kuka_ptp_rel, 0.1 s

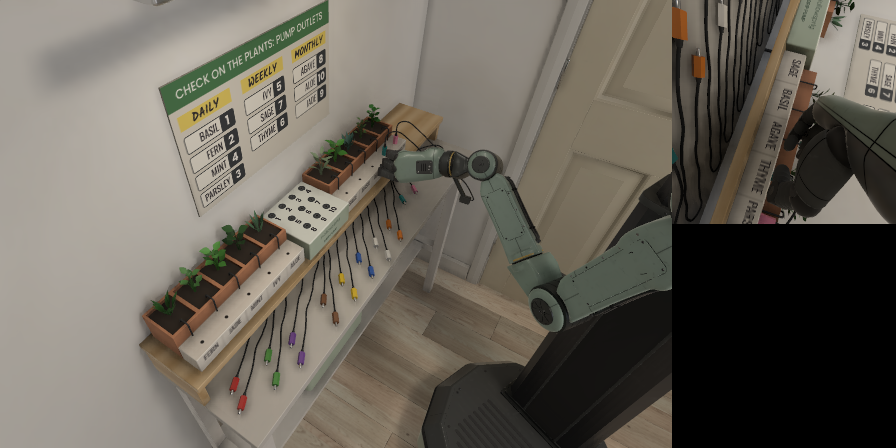R joints 102 10 108 43 -59 -111, 70 -646 146, -20 -89 -42, 97 -25 6, 13, tips 22 34 128, 23 79 131, 8 53 89, -13 49 79. Torso joints 580. Base. Camera 733 48 884, -39 -57 -72, -83 56 0

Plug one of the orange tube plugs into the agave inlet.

PTP_REL {A1 -0.37, A2 0.26, A3 0.90, A4 -2.04, A5 -3.74, A6 5.32}
GRIP(12.7)
